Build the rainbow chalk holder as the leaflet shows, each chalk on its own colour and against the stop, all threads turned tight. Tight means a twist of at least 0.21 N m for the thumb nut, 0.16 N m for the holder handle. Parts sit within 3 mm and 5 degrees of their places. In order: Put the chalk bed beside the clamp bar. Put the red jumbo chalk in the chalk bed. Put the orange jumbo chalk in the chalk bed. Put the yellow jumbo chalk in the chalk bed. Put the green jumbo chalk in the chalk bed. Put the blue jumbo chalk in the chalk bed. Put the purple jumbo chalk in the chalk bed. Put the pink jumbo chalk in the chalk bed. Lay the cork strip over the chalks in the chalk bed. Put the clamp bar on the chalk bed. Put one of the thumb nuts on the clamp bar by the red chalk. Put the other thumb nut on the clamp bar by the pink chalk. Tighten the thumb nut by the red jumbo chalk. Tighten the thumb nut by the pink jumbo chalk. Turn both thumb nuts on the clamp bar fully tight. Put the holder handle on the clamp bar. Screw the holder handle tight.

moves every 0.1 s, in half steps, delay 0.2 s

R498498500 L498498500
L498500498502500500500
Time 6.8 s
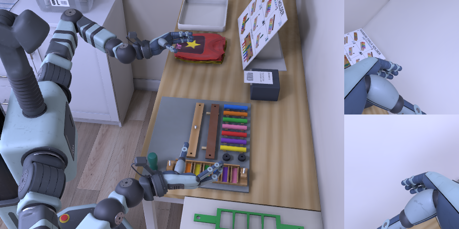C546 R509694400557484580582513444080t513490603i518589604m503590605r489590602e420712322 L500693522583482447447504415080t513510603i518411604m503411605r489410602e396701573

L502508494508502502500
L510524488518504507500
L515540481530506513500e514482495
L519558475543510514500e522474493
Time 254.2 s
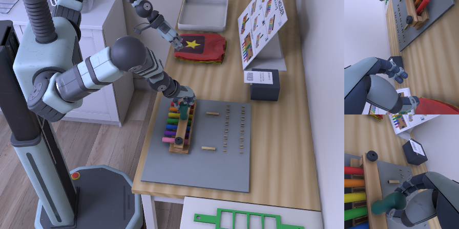C546 R499754507500600501586499550027t513520604i520559605m505559605r492535547e464652451 L494745592543585530443500582036t513485604i520436605m505436605r492466556e418649613

hold
hold
hold
hold
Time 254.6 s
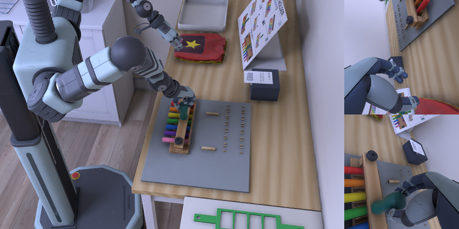C546 R499754507500600501586500550027t513519604i520559605m505559605r492535547e464652451 L494745592543585530443500582036t513485604i520436605m505436605r492466556e418649613

R500502496500508500500t502521494i499490498m500490497r500501500
R500508496500518500500t502527491i498487497m500487495
R500508498500522500500t502528490
R500506496500520500500t503529489i498486496m499486495
R500506496500512500500
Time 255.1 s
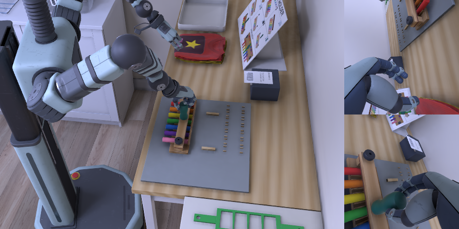C546 R499754507500600501591499541026t512520604i520559605m505558605r492536547e464652454 L493745592544585530443500582036t513485604i520436605m505436605r492466556e418649613

hold
Rt504530489
hold
R500506496498502500500
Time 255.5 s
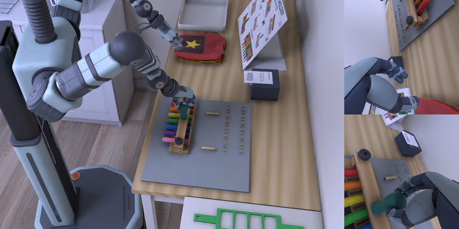C546 R499754507500600501593499536026t513519604i520558605m504557605r492536547e463651456 L493745592544585530443500582036t513485604i520436605m505436605r492466556e418649613

R500506496498510500500
R500506496500516500500
R500506496500520500500
R500506496500522500500
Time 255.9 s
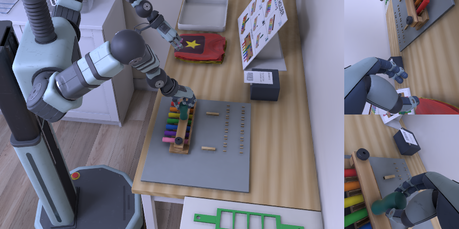C546 R499754507500600501595499531026t513519604i520558605m504557605r492536547e463651458 L493745592544585530443500582036t513485604i520436605m505436605r492466556e418649613

R500506496500522500500
R500506496500520500500
R502506496500512500500
hold
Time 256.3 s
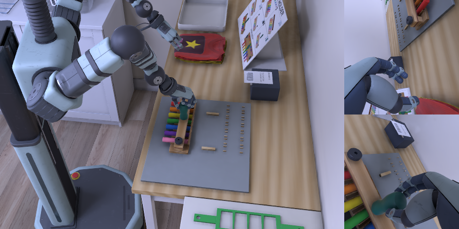C546 R499754507501600501599499516026t513519604i520558605m504557605r492536547e462651464 L493745592544585530443500582036t513485604i520436605m505436605r492466556e418649613

hold
R500506496500510500500
R500506496500518500500
R500506496498522500500t502530489m501487495
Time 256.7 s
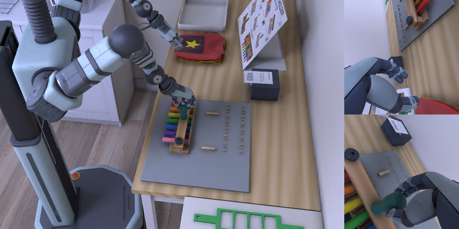C546 R499754507501600501599499511026t513519604i520558605m504557605r492536547e462651465 L493745592544585530443500582036t513485604i520436605m505436605r492466556e418649613

R500504496498522500500
R500504496500522500500
R500504494500520500500
R500504494500512500500
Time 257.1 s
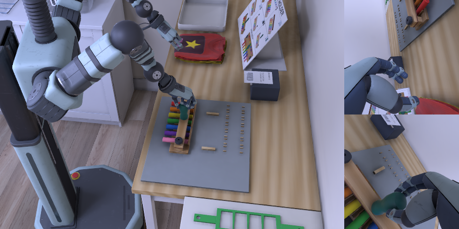C546 R499754508501600501600499496026t511519604i520558605m506558605r492536547e461652470 L493745592544585530443500582036t513485604i520436605m505436605r492466556e418649613

hold
hold
R500504494500510500500
R502504496500518500500t505530489
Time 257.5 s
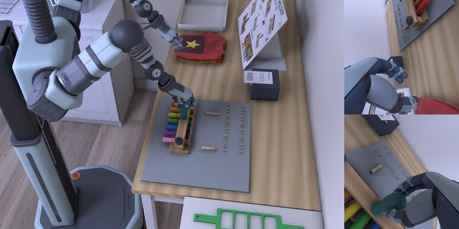C546 R499754507501600501600499490026t511519604i520558605m506558605r492536547e461652472 L493745592544585530443500582036t513485604i520436605m505436605r492466556e418649613

R500504496500522500500
R500504496500522500500
R500504496500520500500
R498504496498520500500
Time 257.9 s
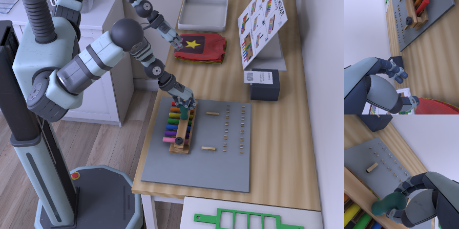C546 R499754507501600501597500476026t511519604i520558605m506558605r492536547e461654475 L493745592544585530443500582036t513485604i520436605m505436605r492466556e418649613

hold
R500504496500506500500
hold
hold
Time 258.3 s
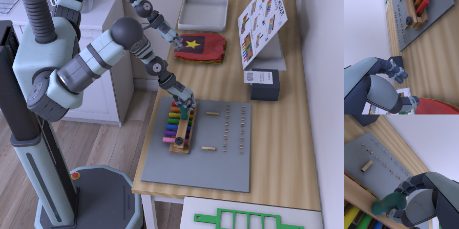C546 R499754507501600501594499467026t512519604i520558605m506558605r492536547e460654478 L494745592544585530443500582036t513485604i520436605m505436605r492466556e418649613

R500504494500508502500
R500504494500516502500
R500504496500522500500t506530489e505518514
R500504496500522500500
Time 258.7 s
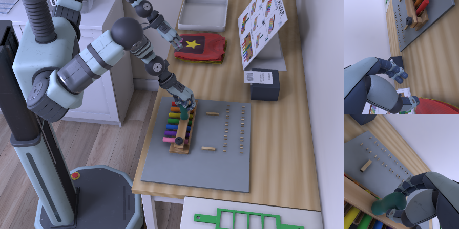C546 R499754507500600501592500462026t512519604i520558605m506558605r492536547e460655479 L493745592544585530443500582036t513485604i520436605m505436605r492466556e418649613

R500504494500522500500
R500504496498520500500
R500504496498512500500
hold
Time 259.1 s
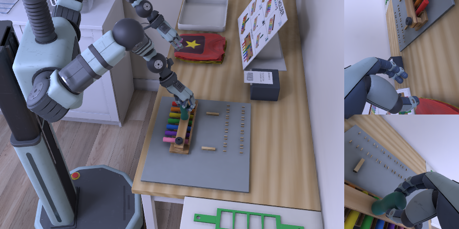C546 R500754507500600501585500448026t512519604i520558605m506558605r492536547e460657481 L494745592543585530443500582036t513485604i520436605m505436605r492466556e418649613

R498504494500502500500
hold
hold
R500504496500510500500
R500504496500518500500
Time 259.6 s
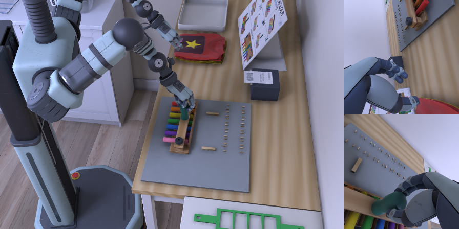C546 R500754507501600501584500446026t512519604i520558605m506558605r492536547e460658482 L493745592544585530443500582036t513485604i520436605m505436605r492466556e418649613

R500504494500514500500
hold
R500504494t508530489
hold
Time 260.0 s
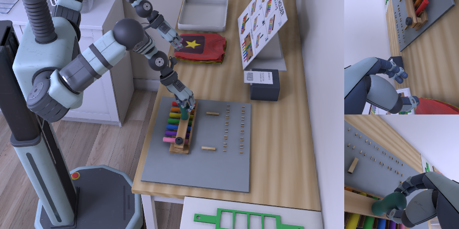C546 R500754507501600501580500440026t511519604i520558605m506558605r492536547e460659483 L493745592544585530443500582036t513485604i520436605m505436605r492466556e418649613

R500504494500504500500
R500504496500512500500
R500504496500518502500
R500504496498514502500
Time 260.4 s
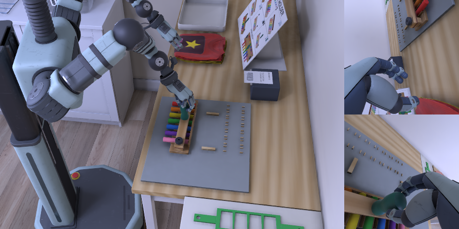C546 R500754507501600501579500438026t511519604i521558605m506558605r492536547e460659484 L493745592544585530443500582036t513485604i520436605m505436605r492466556e418649613

hold
Rt509530488m499486494
R498504494500502500500
hold
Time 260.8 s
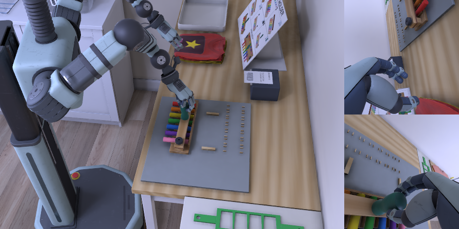C546 R500754507500600500574500433026t511519604i521558605m506558605r492536547e460660485 L493745592544585530443500582036t513485604i520436605m505436605r492466556e418649613

R498504494500504500500
R500504494500512500500
R500504494500518500500
R500504494500514500500t510531489
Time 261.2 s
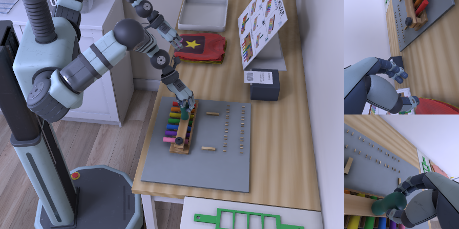C546 R500754507501600501573500432026t512519604i521558605m506558605r492536547e460661485 L493745592544585530443500582036t513485604i520436605m505436605r492466556e418649613

hold
R498504496
hold
R498504496500504500500t510532487i497485496m499485494
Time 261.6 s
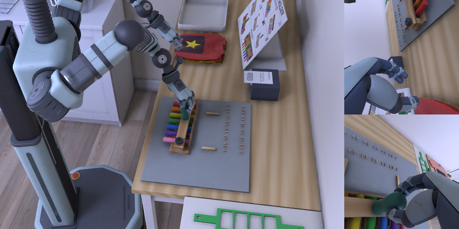C546 R500754507501600501568500427026t512519604i521558605m506558605r492536547e460661486 L494745592544585530443500582036t513485604i520436605m505436605r492466556e418649613

R498504496500512500500t510534486i497484495m498484493
R498506496500518500500
R498506496500514502500t511534486
hold
